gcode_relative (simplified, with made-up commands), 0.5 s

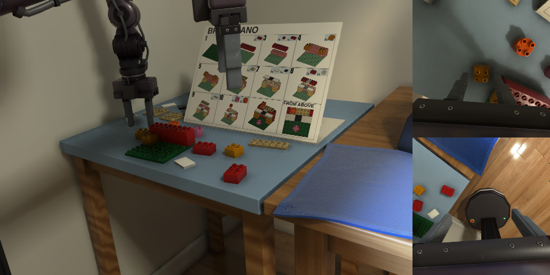R 373 44 1011, 0 0 -100, 0 -100 0, 110. L 165 497 805, 0 0 -100, 95 -31 0, 47. Base. Camera 314 -541 1129, 2 94 -35, 99 -6 -9

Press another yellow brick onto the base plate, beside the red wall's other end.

T2 G91 G1 X0.0 Y0.5 Z-24.1 A-0.1 B-0.3 C0.5 S7.3
